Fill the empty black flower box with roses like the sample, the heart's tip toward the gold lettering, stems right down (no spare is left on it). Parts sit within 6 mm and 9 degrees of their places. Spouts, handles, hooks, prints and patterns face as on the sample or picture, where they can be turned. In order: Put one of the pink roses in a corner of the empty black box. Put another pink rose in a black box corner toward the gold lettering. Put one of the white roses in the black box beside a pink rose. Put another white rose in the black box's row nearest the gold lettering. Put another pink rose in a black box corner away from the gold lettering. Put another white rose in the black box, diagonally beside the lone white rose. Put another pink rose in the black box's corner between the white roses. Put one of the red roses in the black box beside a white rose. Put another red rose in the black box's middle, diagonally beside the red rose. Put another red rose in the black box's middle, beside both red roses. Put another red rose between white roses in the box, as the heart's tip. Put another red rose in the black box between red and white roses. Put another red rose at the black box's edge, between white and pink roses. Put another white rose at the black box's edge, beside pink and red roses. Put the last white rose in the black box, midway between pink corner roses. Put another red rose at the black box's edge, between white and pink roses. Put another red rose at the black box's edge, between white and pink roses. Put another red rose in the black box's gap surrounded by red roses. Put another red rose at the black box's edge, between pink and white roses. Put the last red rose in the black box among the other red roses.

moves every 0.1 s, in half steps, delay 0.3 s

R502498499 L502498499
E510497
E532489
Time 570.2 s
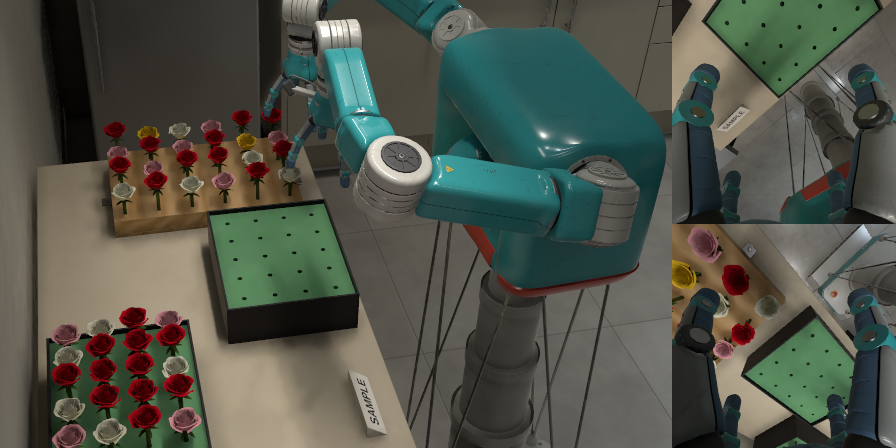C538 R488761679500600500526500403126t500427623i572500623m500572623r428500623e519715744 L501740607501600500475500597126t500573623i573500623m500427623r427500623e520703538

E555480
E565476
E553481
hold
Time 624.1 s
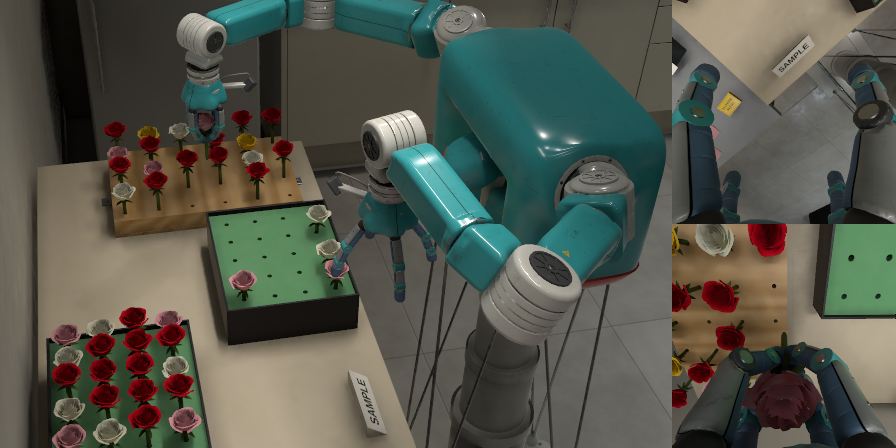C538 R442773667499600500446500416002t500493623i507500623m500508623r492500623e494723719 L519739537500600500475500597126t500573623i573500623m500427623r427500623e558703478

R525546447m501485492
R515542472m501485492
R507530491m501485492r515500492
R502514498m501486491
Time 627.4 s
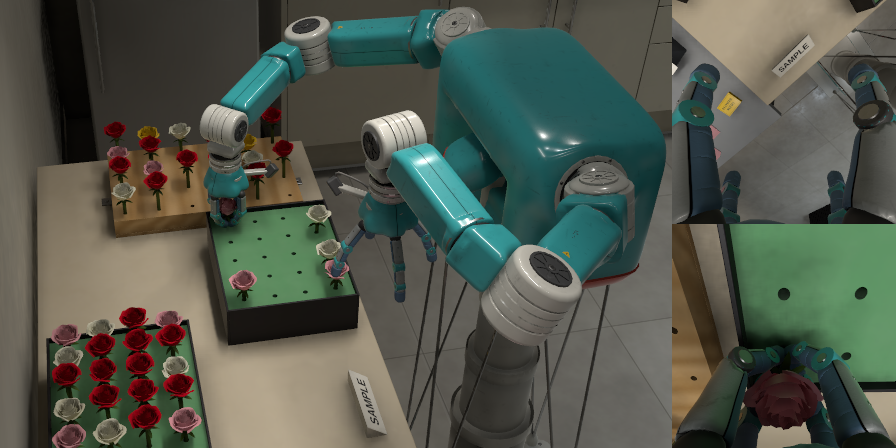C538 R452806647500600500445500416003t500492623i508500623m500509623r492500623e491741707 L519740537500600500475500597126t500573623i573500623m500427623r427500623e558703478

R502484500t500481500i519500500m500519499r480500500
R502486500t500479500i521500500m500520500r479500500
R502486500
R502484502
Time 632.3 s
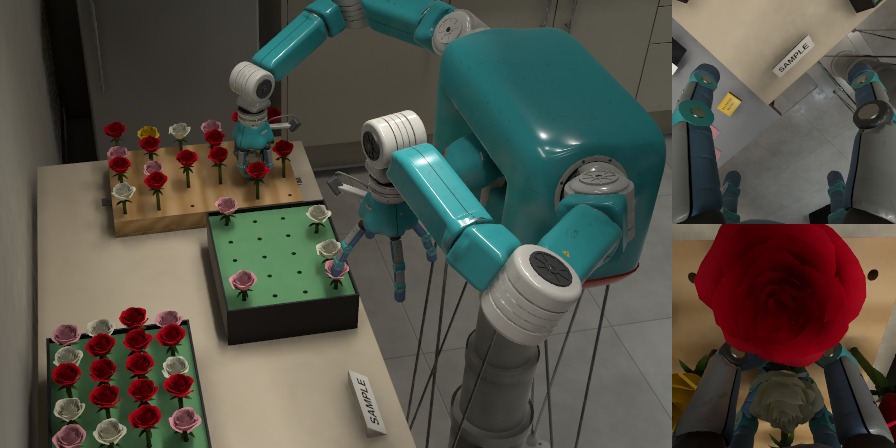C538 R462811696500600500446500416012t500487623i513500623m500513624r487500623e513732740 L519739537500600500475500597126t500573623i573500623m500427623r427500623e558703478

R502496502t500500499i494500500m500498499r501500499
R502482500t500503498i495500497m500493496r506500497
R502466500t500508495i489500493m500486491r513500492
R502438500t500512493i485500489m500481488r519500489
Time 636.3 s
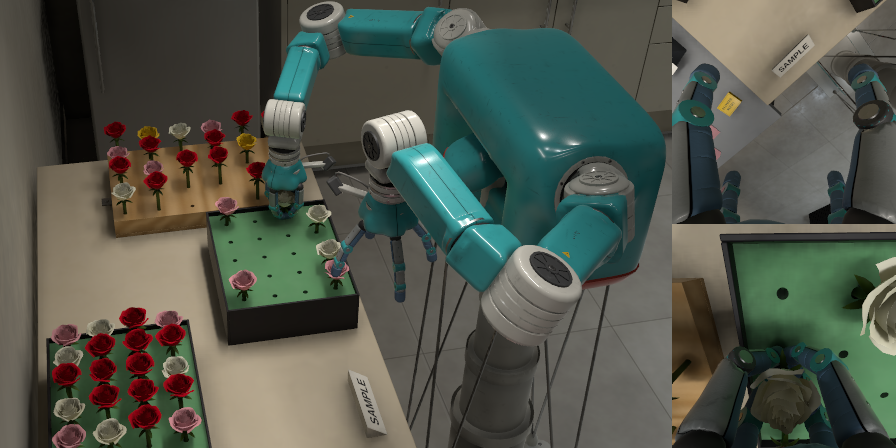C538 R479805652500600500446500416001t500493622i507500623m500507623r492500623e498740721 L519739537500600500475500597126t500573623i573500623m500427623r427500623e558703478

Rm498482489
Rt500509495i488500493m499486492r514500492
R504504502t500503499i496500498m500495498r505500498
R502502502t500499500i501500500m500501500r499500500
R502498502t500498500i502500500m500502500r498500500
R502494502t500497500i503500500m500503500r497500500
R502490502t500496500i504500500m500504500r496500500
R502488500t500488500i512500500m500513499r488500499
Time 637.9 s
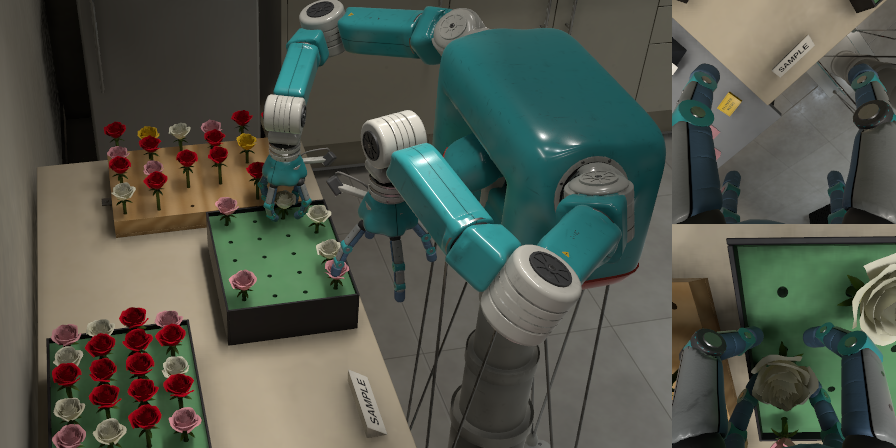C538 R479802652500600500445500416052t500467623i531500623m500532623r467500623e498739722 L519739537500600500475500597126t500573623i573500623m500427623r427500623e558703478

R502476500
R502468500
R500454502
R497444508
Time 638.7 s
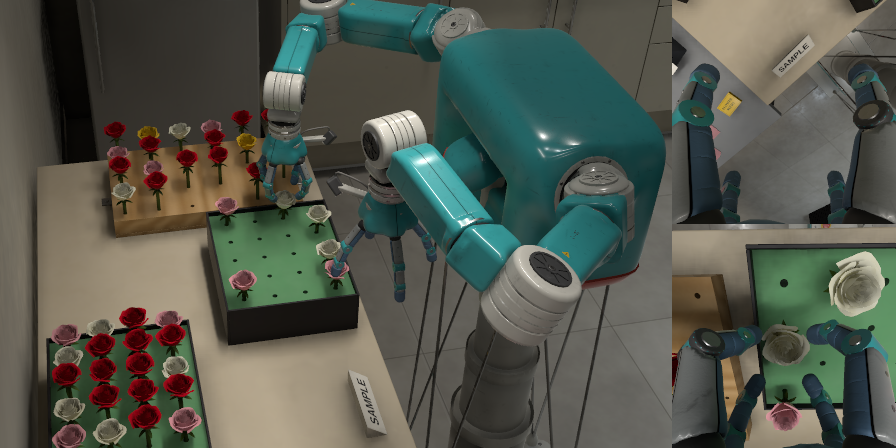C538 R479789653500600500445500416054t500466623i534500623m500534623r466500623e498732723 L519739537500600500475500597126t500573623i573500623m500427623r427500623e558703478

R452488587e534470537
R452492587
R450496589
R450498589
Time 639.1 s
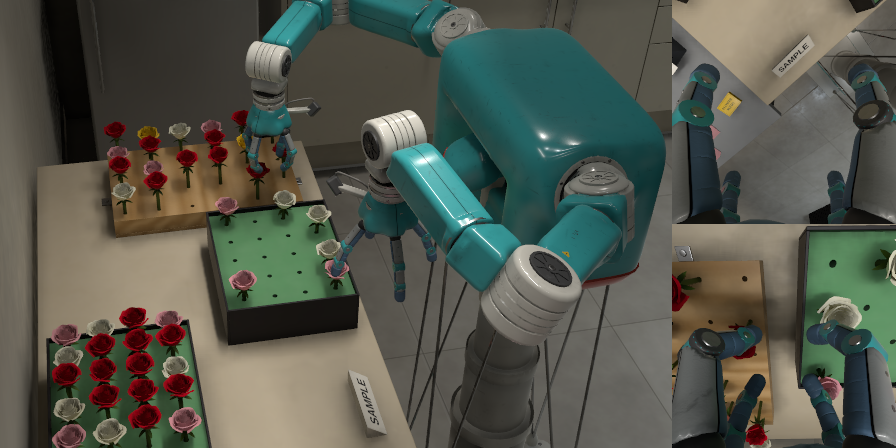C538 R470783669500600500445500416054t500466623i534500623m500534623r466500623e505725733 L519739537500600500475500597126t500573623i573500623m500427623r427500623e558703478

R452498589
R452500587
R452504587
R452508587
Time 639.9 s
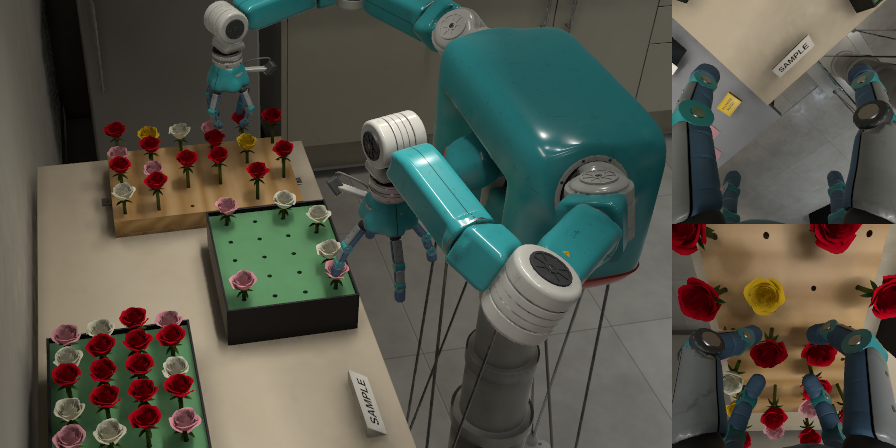C538 R448784708501600500445500416054t500466623i534500623m500534623r466500623e512721740 L519739537500600500475500597126t500573623i573500623m500427623r427500623e558703478

R481558536
R493560513e493524489
R500546502
R502528500
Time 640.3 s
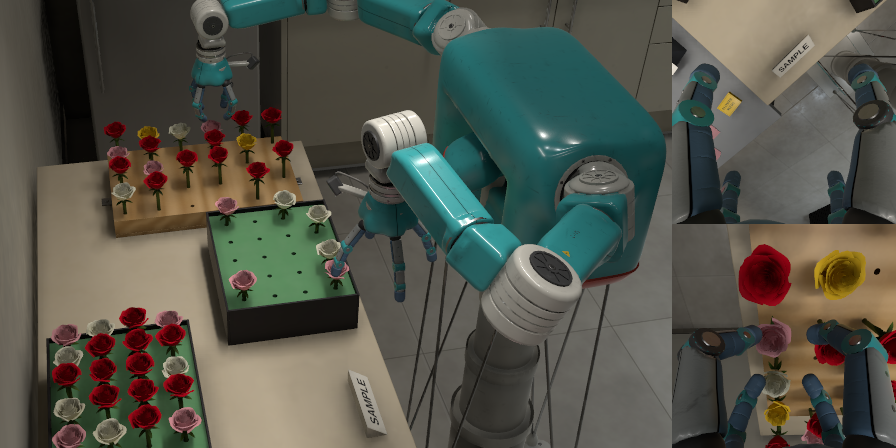C538 R438792724501600499446500416054t500466623i534500623m500534623r466500623e509727737 L519739537500600500475500597126t500573623i573500623m500427623r427500623e558703478

R502514500
R502502500
hold
hold
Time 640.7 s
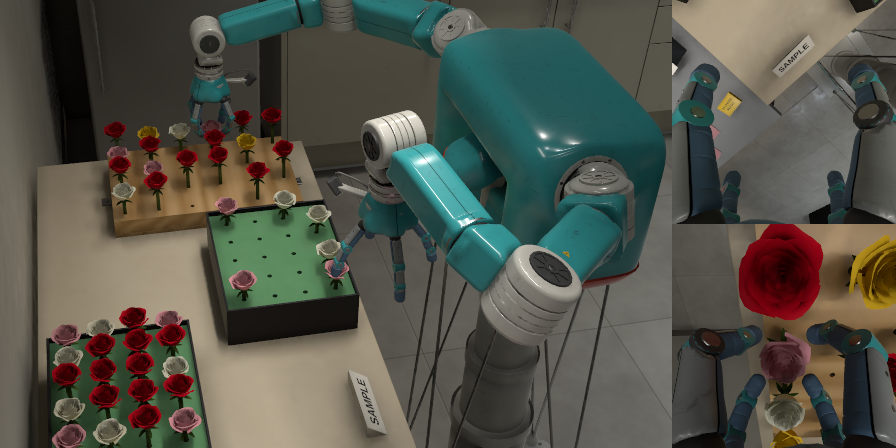C538 R438802726500600500446500416054t500466623i534500623m500534623r466500623e507731735 L519739537500600500475500597126t500573623i573500623m500427623r427500623e558703478

R502506500t500504500i496500500m500496500r504500500
R502514500t500505500m500495500r505500500
R502516500t500505500i496500500m500495500r505500500
R502514500t500505500i496500500m500495500r505500500
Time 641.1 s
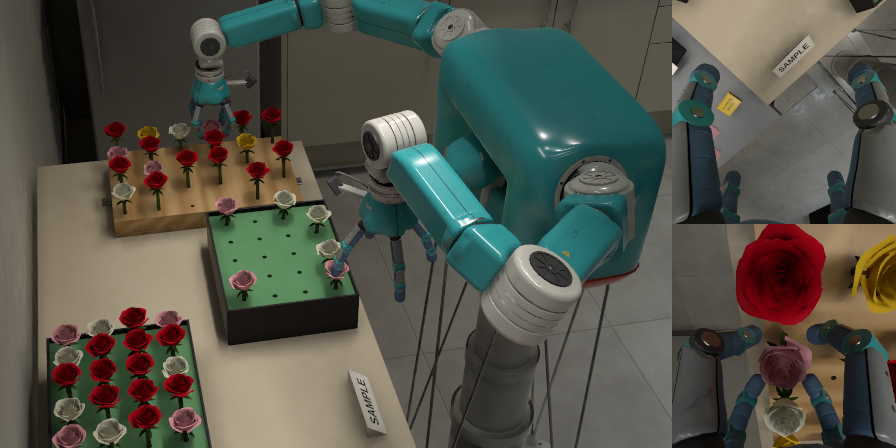C538 R438803726500600500446500416054t500467623i534500623m500534623r466500623e507732735 L519739537500600500475500597126t500573623i573500623m500427623r427500623e558703478

R502512500t500505500i496500500m500495500r505500500
R500512500t500505500i496500500m500495500r505500500
R500510500t500505500i496500500m500495500r505500500
R502506500t500505500i496500500m500495500r505500500
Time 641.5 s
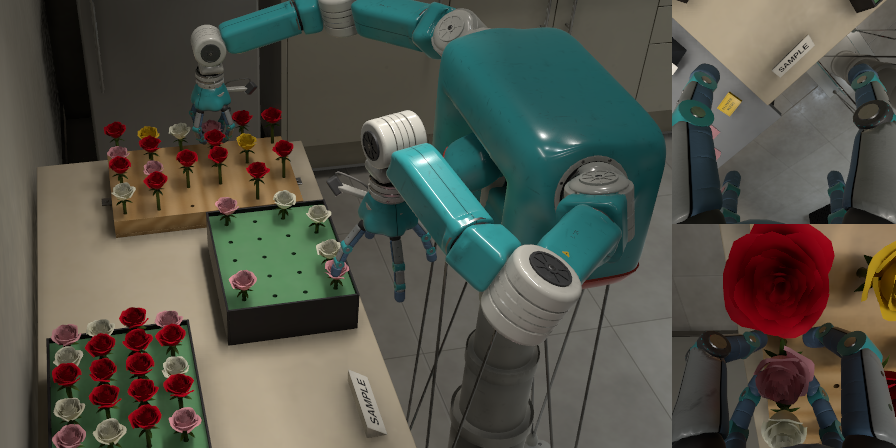C538 R438807726500600500446500416042t500473623i530500623m500528623r472500623e507734734 L519739537500600500475500597126t500573623i573500623m500427623r427500623e558703478

R502504502500500502500t500505500i496500500m500495500r505500500
R502504500t500505500i496500500m500495500r505500500
R502502500t500505500i496500500m500495500r505500500
R500502500t500505500i496500500m500495500r505500500
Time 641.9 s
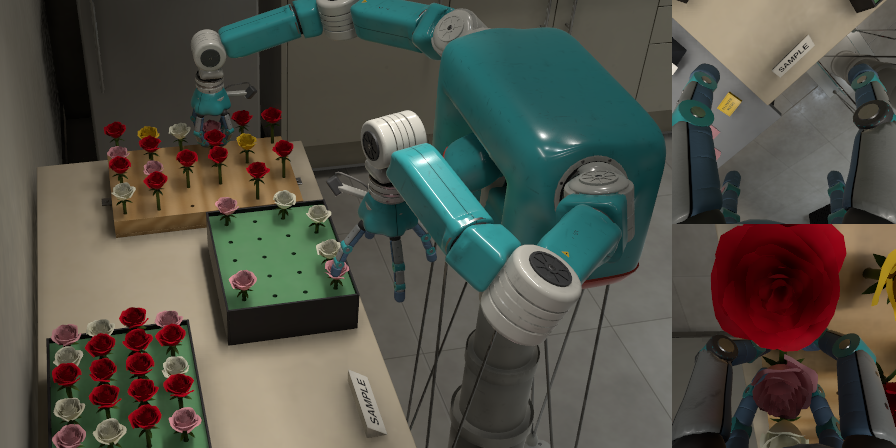C538 R438810726500600500446500416030t500479623i525500623m500522623r477500623e507735733 L519739537500600500475500597126t500573623i573500623m500427623r427500623e558703478

Rt500505500i496500500m500494500r505500500
R502500500t500505500i496500500m500494500r505500500
R502500500t500505500i496500500m500494500r505500500
Rt500505500i495500500m500494500r505500500
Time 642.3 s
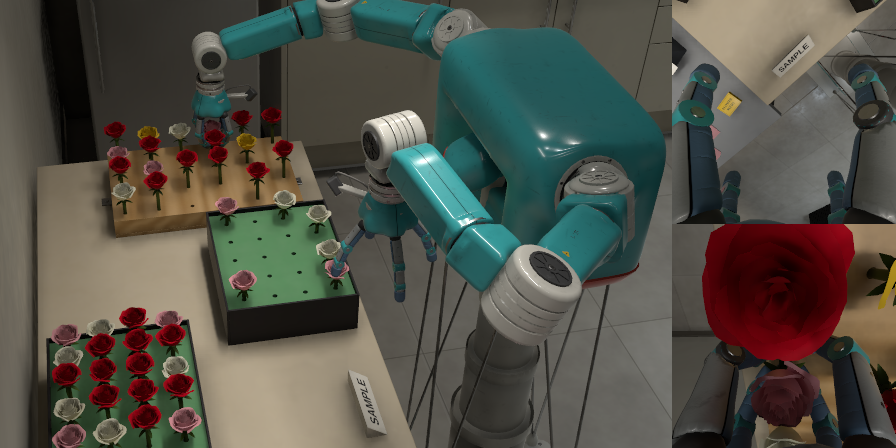C538 R438811726500600500446500416019t500485623i521500623m500517623r483500623e507736733 L519739537500600500475500597126t500573623i573500623m500427623r427500623e558703478

Rt500505500i495500500m500494500r506500500
Rt500505500i495500500m500494500r506500500
Ri495500500m500495499r506500499
R502496500t500500499i495500500m500499499r501500499
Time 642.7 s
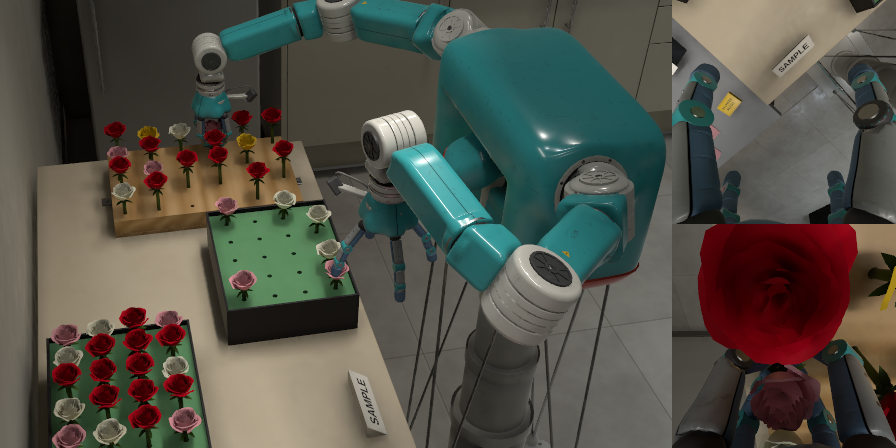C538 R438811726500600500446500416007t500491623i516500623m500511624r488500624e507736733 L519739537500600500475500597126t500573623i573500623m500427623r427500623e558703478

R502482500i495500500
R502462500i495500500
R504432498i495500500
R507410493i494500500
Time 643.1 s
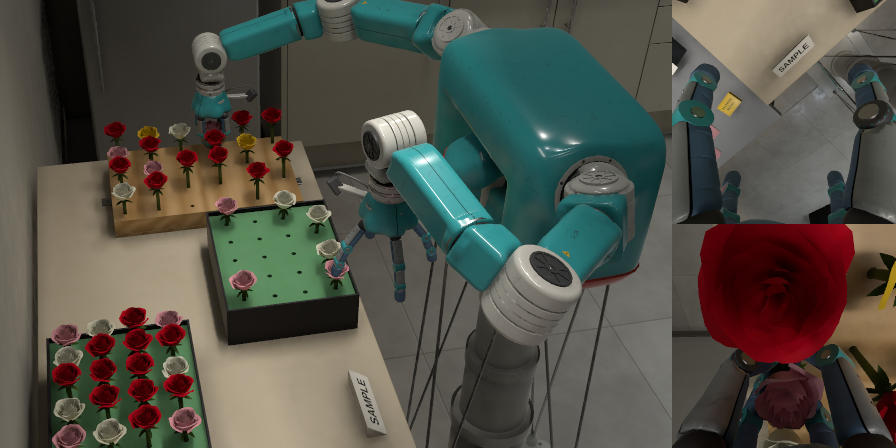C538 R438811725500600500446500416005t500492624i511500623m500510625r490500624e507736733 L519739537500600500475500597126t500573623i573500623m500427623r427500623e558703478

R515398487t500502499i496500498m500495498r504500498
R520396476t500507496i490500493m500488493r511500494
R531402463t500509495i487500491m500484491r515500492
R540414452i488500492m500486492e522450516
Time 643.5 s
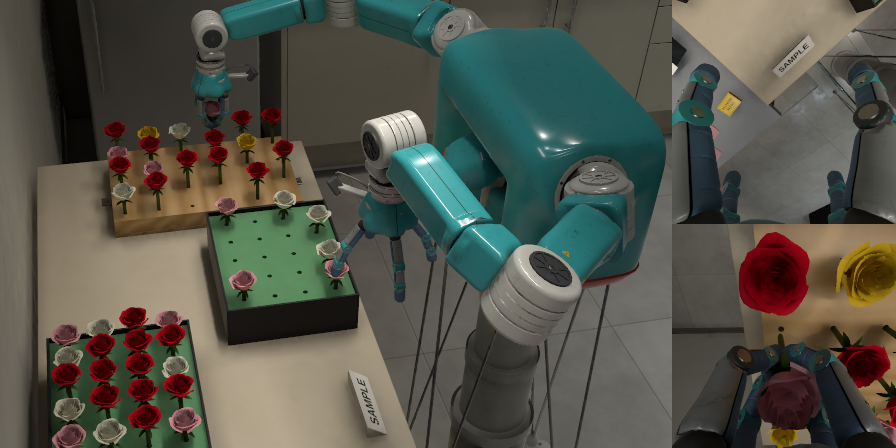C538 R439795724499600500445500416005t500491623i507500624m500510624r489500624e509729736 L519739537500600500475500597126t500573623i573500623m500427623r427500623e558703478

R551436439m500486492r515500492
R559456426i489500494m500487493r514500492
R565478418i489500493m499486492r515500491
R566494415t500509495i487500492m499484491r517500490
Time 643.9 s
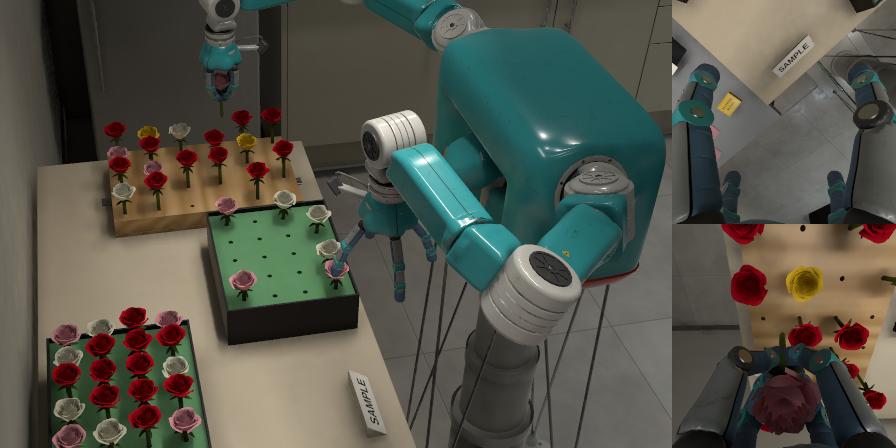C538 R446776715499600500445500416002t500493622i506500622m500508623r490500623e513718740 L519739537500600500475500597126t500573623i573500623m500427623r427500623e558703478

R568504415t500508496i489500493m499486492r515500492
R566504415m499486492
R566504415t500507496i490500494m499487493r514500492
R566506415m499487493
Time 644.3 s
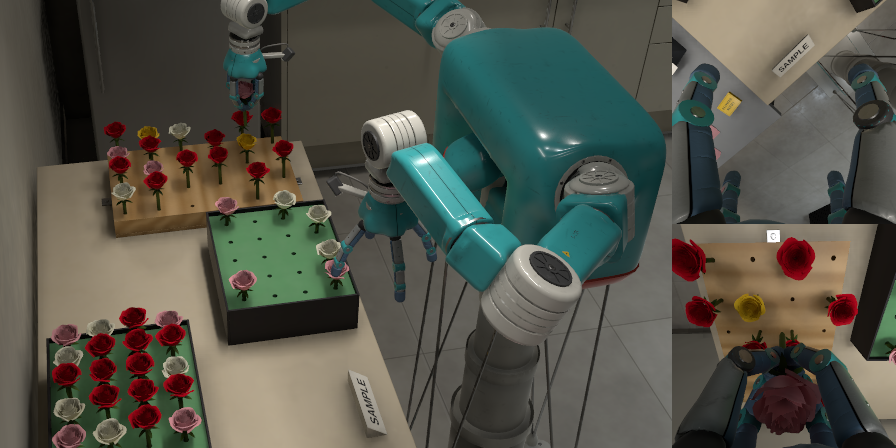C538 R460772697499600501445500416001t500493622i506500622m500508623r491500623e516714742 L519739537500600500475500597126t500573623i573500623m500427623r427500623e558703478

R566510415m499487493
R566514415500500498500m499487492
R565520418m499487492e456524462
R561526422m499487492e456530456
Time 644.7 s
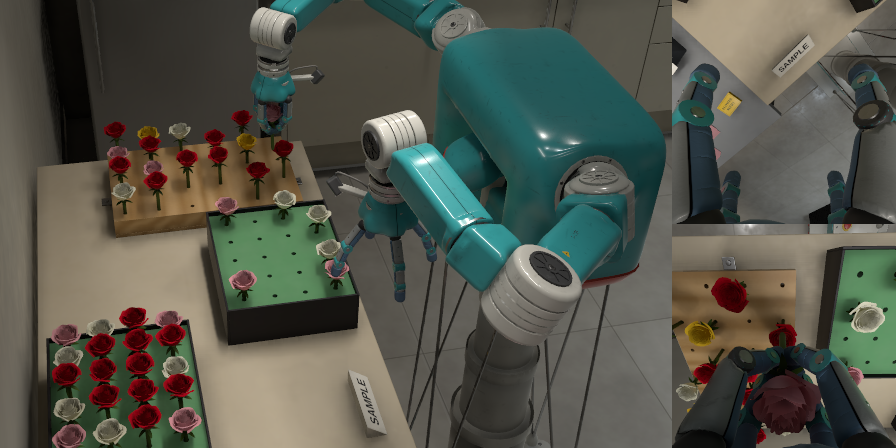C538 R474774678499600500445500416002t500493622i506500622m500508623r491500623e513716740 L519739537500600500475500597126t500573623i573500623m500427623r427500623e558703478

R552536433m498487493
R540542452m498487493
R524538474m498487493
R509528491m498487492
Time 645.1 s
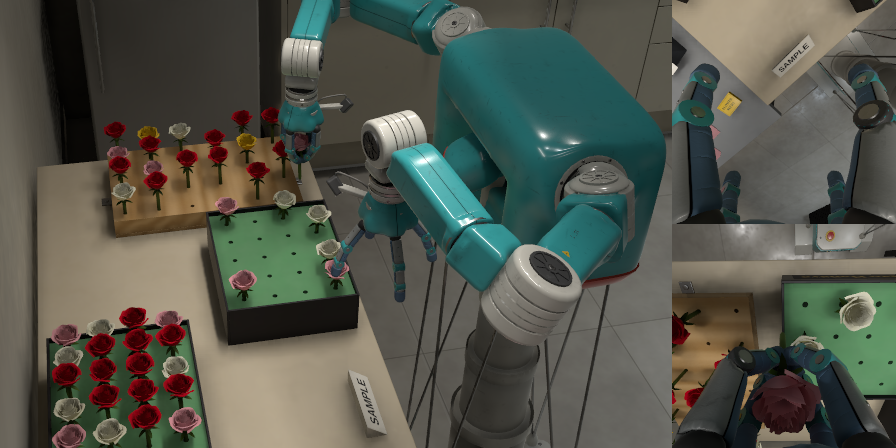C538 R488779660500600500446500416001t500493622i506500622m500508623r491500623e504722732 L519739537500600500475500597126t500573623i573500623m500427623r427500623e558703478

R502516500m498487492
Rm498487492
Rm498487493
Rt499507496m498487493
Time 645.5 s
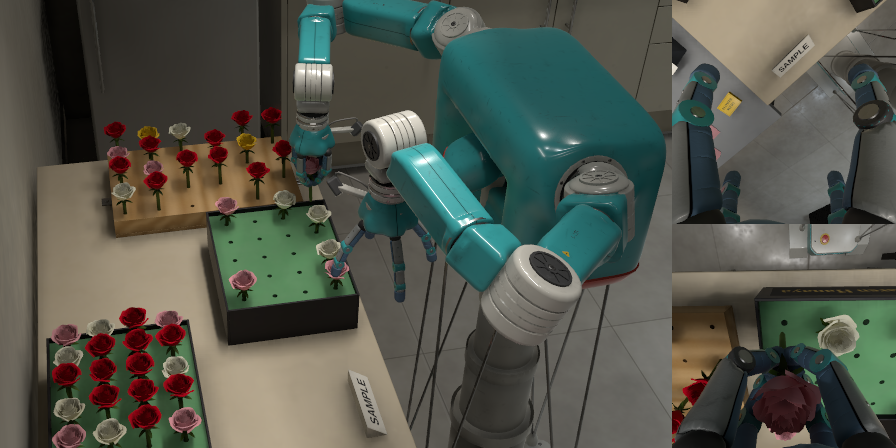C538 R492787655500600500445500416001t500493622i506500622m500508623r491500623e500730727 L519739537500600500475500597126t500573623i573500623m500427623r427500623e558703478

R502498500t499507496m498487493
R502506500t499507496m498487492
R504518498t499507496m498487492r515500491
R504524498t499507496m498487492
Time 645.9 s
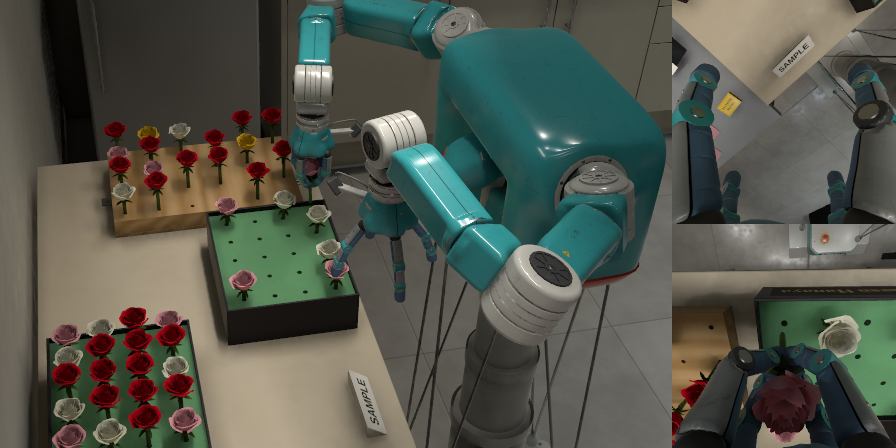C538 R492788655500600500446500416002t500493622i506500622m500508623r491500623e500730727 L519739537500600500475500597126t500573623i573500623m500427623r427500623e558703478

R502524500t499507496m498487493
R502520500t499507496m498487493
R502518500t499507496m498487493
R502518500t499507496m498487492
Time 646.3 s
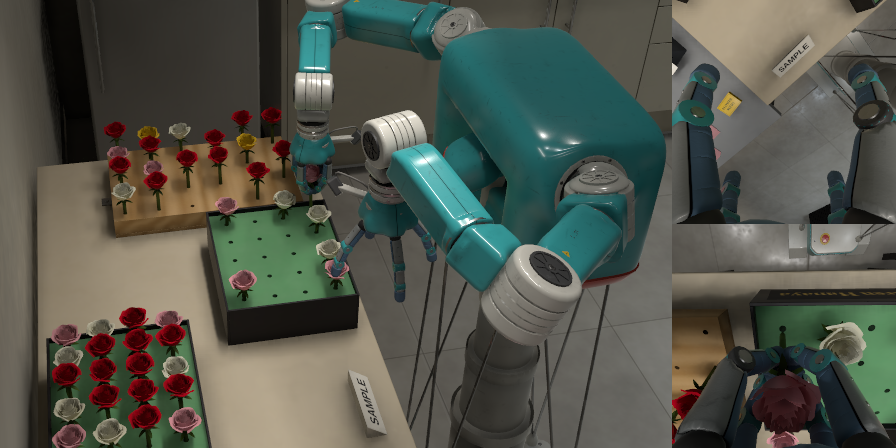C538 R492792655500600500446500416001t500493622i506500623m500508623r491500623e500732727 L519739537500600500475500597126t500573623i573500623m500427623r427500623e558703478

R502518500t499507496m497487492
R504524502t499508495i489500493m497485491r516500490
R504532504t499509495i487500492m497484490r518500489
R504534504t499510494i485500491m497482489r519500488
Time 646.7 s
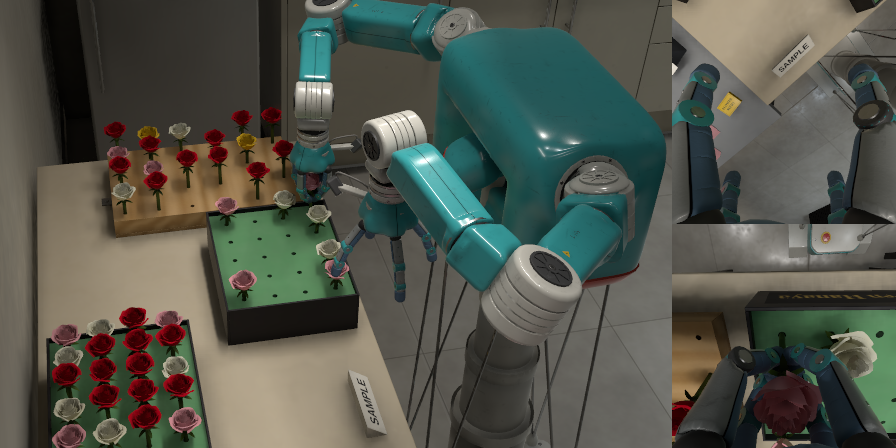C538 R492796655500600500446500416001t500493622i506500622m500508623r491500623e501735726 L519739537500600500475500597126t500573623i573500623m500427623r427500623e558703478

R504532502t499510494m497482489
R504530502t499510494m497482489
R504524502t499510494m497483489
R504514502t499510494m497483489
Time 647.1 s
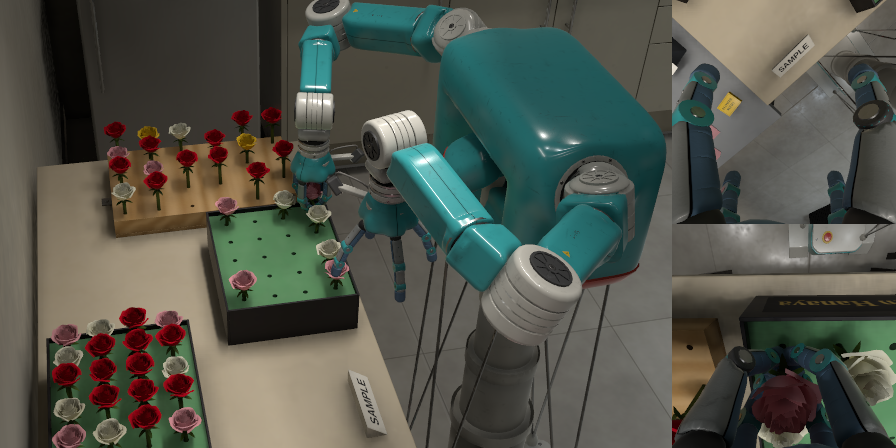C538 R493803655500600500446500416001t500493622i506500622m500508623r491500623e501738726 L519739537500600500475500597126t500573623i573500623m500427623r427500623e558703478

Rt499511494m497483490
Rt499511494i486500491m497483490
Rt499511494m497483490
Rt499508496i489500494m498487493r514500492
R504504502t500503499i496500498m499495498r505500498
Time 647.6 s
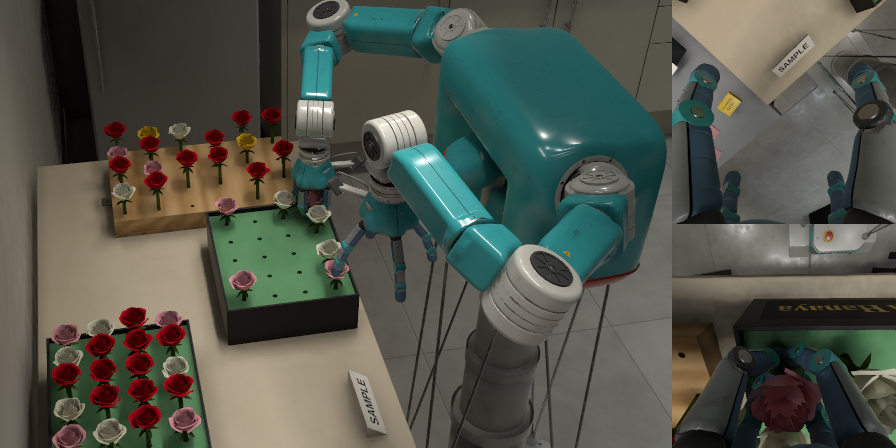C538 R493806655499600500446499416001t500493622i506500622m500507623r491500623e502741726 L519739537500600500475500597126t500573623i573500623m500427623r427500623e558703478

R504500500t500499500i501500500m500501500r499500500
R504498500t500498500i502500500m500502500r498500500
R504494502t500497500i503500500m500503500r497500500
R502490502t500496500i504500500m500504500r496500500
R502488500t500487500i514500500m500513499r488500499
R502486500t500480500i521500500m500520500r480500500
R500486500t500480500i522500500m500521500r481500500
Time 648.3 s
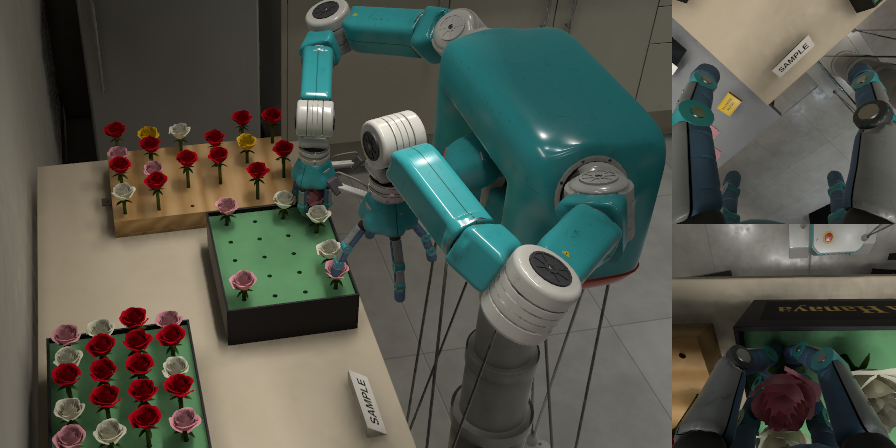C538 R493805655500600500446500416006t500491623i508500623m500510623r488500623e502741726 L519740537500600500475500597126t500573623i573500623m500427623r427500623e558703478

R500486500t500486500
R502484500r493500500
R502482500
R502482500
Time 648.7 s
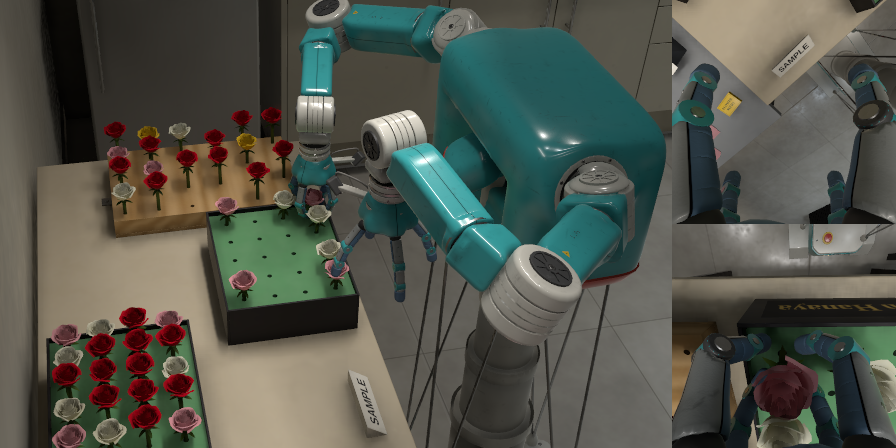C538 R493803655500600500446500416039t500473623i525500623m500526623r473500623e502739726 L519739537500600500475500597126t500573623i573500623m500427623r427500623e558703478

R502480502
R500480502
R500476500
R502468500
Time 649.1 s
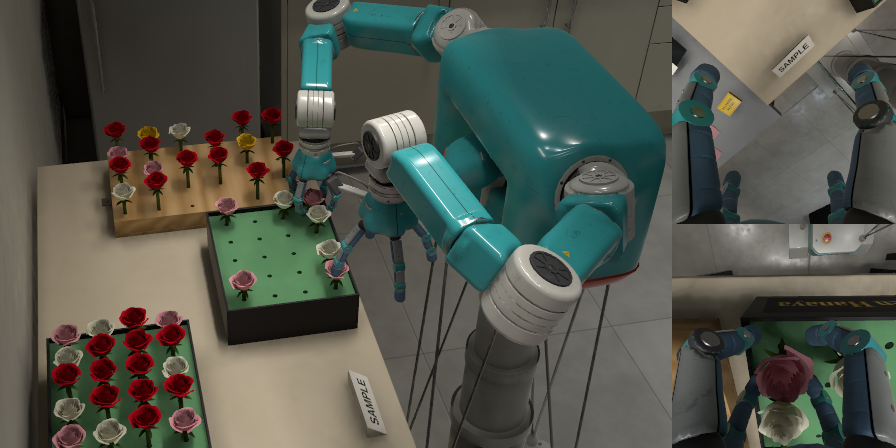C538 R493800655500600500446500416054t500466623i533500623m500534623r467500623e501738726 L519739537500600500475500597126t500573623i573500623m500427623r427500623e558703478

R500454502
R496444504
R480444520
R460452540
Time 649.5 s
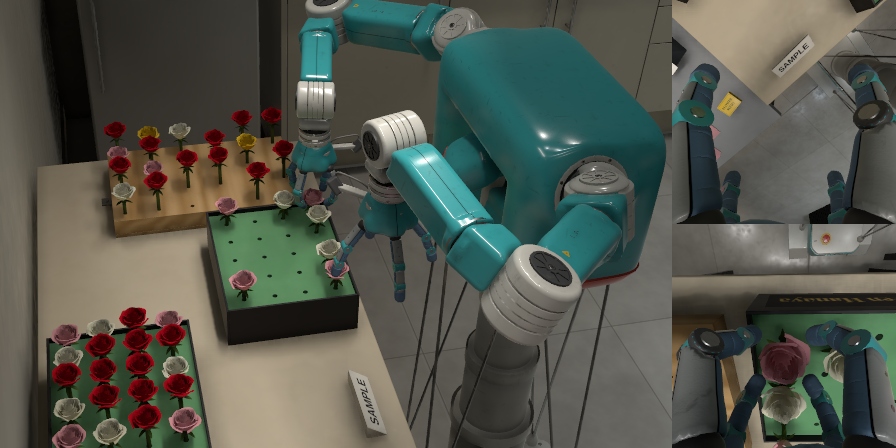C538 R493795655500600500446500416054t500466623i533500623m500534623r466500623e501735727 L519739537500600500475500597126t500573623i573500623m500427623r427500623e558703478

R441468554
R431482561
R428496565
R430506565
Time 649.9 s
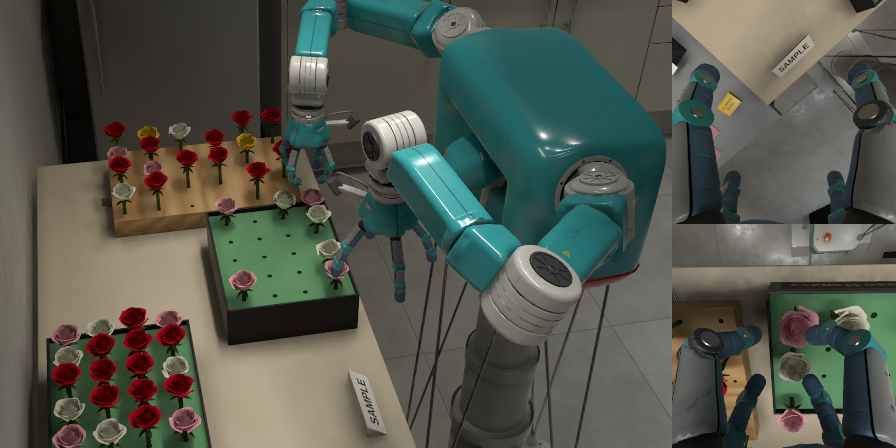C538 R488784660500600500446500416054t500466623i533500623m500534623r466500623e503727730 L519739537500600500475500597126t500573623i573500623m500427623r427500623e558703478

R439526556
R452544545
R472556525e502518502
R491556509e498522496
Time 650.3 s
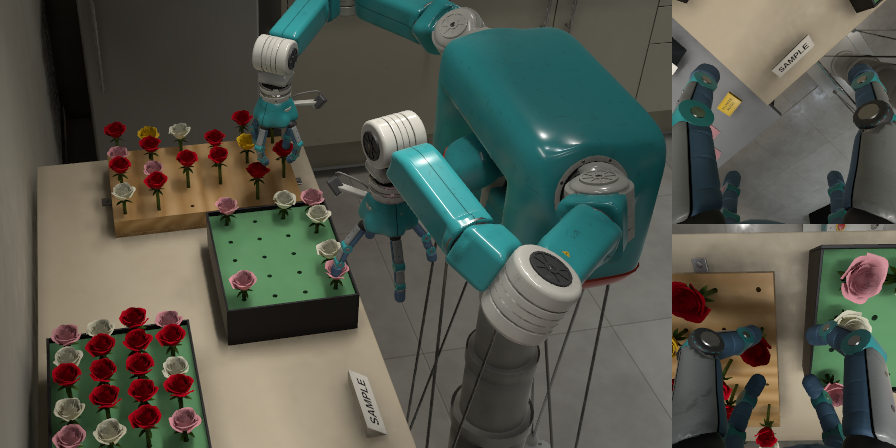C538 R472783673500600500446500416054t500466623i533500623m500534623r466500623e508723736 L519739537500600500475500597126t500573623i573500623m500427623r427500623e558703478

R498544502e498520496
R502528500
R502512500
hold
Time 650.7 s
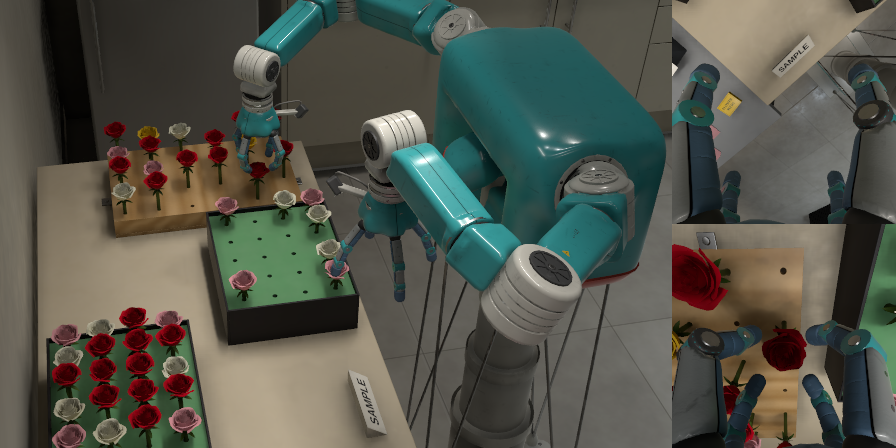C538 R465794680500600500446500416054t500466623i533500623m500534623r466500623e508727736 L519740537500600500475500597126t500573623i573500623m500427623r427500623e558703478

hold
hold
R500506500t500505500i496500500m500496500r505500500
R500514500
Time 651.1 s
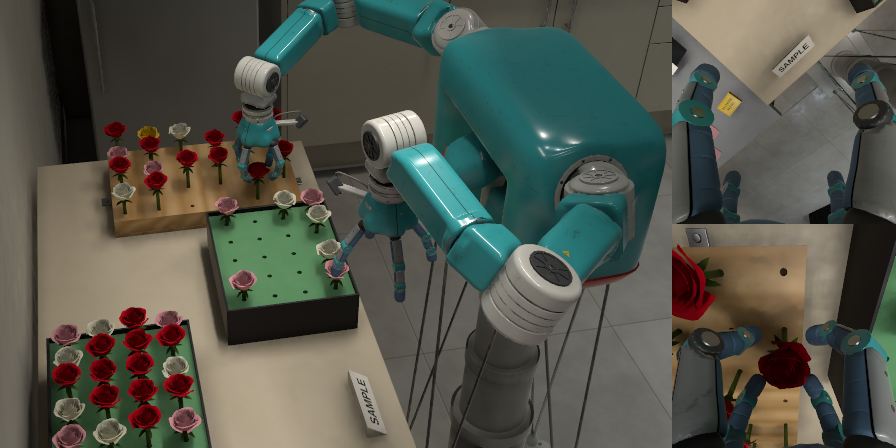C538 R465799680500600500446500416054t500466623i533500623m500534623r466500623e508729736 L519739537500600500475500597126t500573623i573500623m500427623r427500623e558703478

R502518500m500496500
R502516500t500505500i496500500m500496500r505500500
R502514500t500505500i496500500m500496500r504500500
R502510500m500496500r504500500
R500508500t500505500i496500500m500496500r505500500
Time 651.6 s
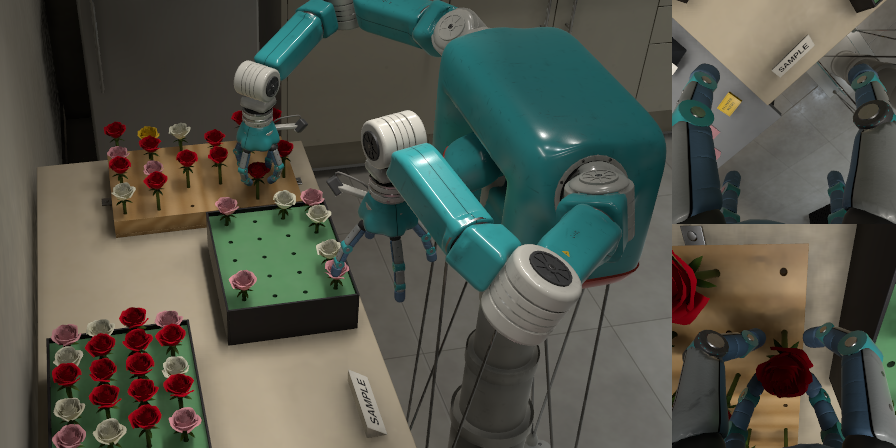C538 R465802680500600500446500416046t500471623i530500623m500530623r470500623e508731735 L519739537500600500475500597126t500573623i573500623m500427623r427500623e558703478

R500508500t500504500i496500500m500496500
R502506500t500504500m500496500r505500500
R502504500t500505500i496500500m500496500r505500500
R502504500i496500500m500496500r505500500
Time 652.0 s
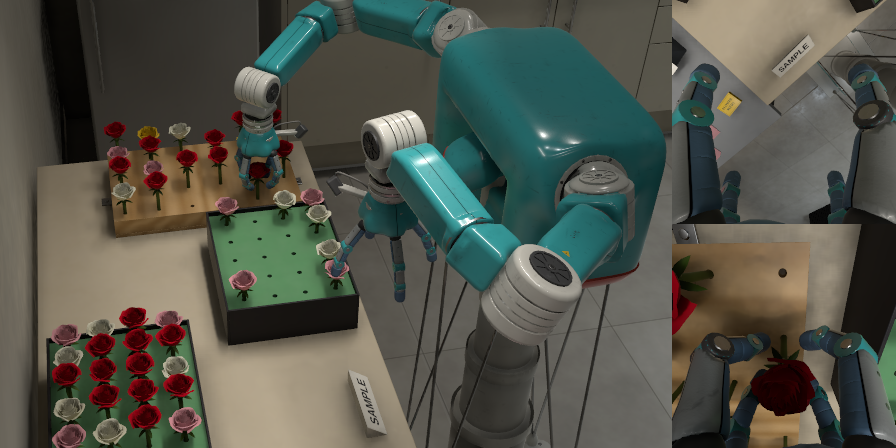C538 R465805679500600500446500416037t500476623i526500623m500526623r475500623e508732735 L519739537500600500475500597126t500573623i573500623m500427623r427500623e558703478

R502504500t500505500m500496500r505500500
Rt500505500i496500500m500496500r505500500
R500500502i496500500m500496500r505500500
Rt500505500i496500500m500496500r505500500
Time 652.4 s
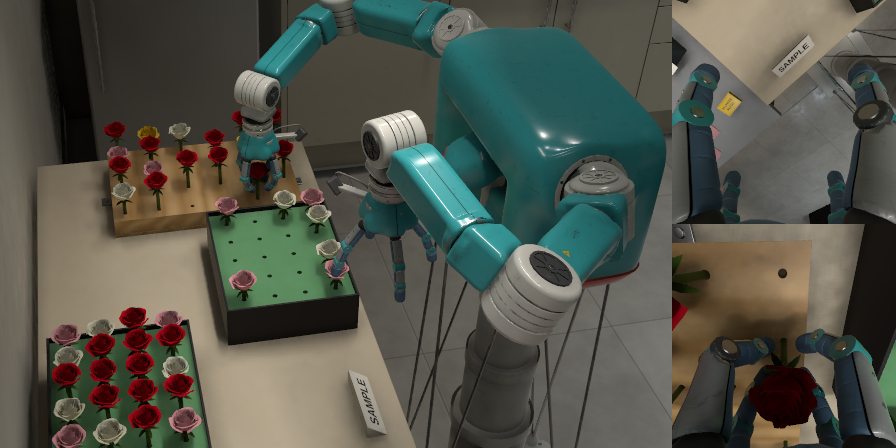C538 R465806679500600500446500416027t500481623i522500623m500522623r480500623e508733735 L519739537500600500475500597126t500573623i573500623m500427623r427500623e558703478

Rt500505500i496500500m500495500r505500500
R502498500t500505500i496500500m500495500r505500500
Rt500505500i496500500m500495500r505500500
Rt500505500i496500500m500495500r505500500
